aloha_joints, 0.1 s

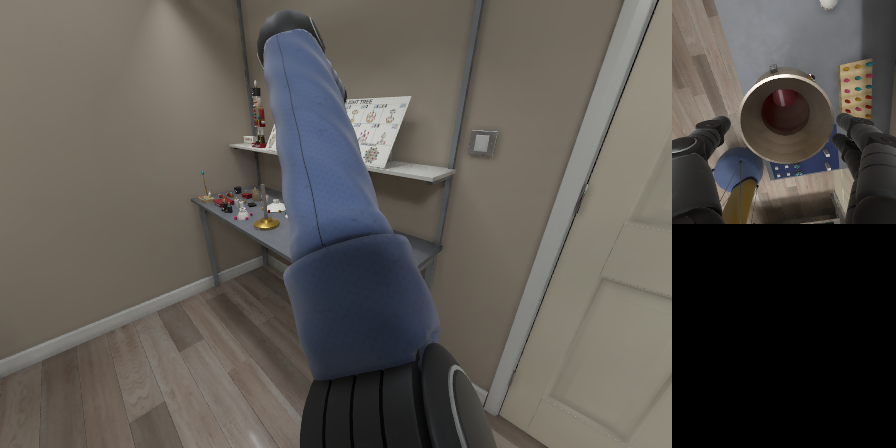R joints 146 35 102 61 67 61 -63, 465 -1036 1035, 0 0 -100, -67 -75 0, 140, tips 0 -83 176, 15 79 178, -15 79 178. Torso joints 431. Base. Head -72 22. Camera 83 -97 1283, 28 -88 -39, -95 -31 0
[2.548, 0.611, 1.778, 1.064, 1.175, 1.061, -1.093, 0.92, 0.000, -0.083, 0.176, 0.015, 0.079, 0.178, -0.015, 0.079, 0.178, 0.431, 0.000, 0.000, 0.000, -1.259, 0.390]

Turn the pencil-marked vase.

[2.578, 0.617, 1.793, 1.034, 1.183, 1.109, -1.067, 0.94, 0.000, -0.083, 0.176, 0.015, 0.082, 0.178, -0.015, 0.082, 0.178, 0.431, 0.000, 0.000, 0.000, -1.258, 0.390]
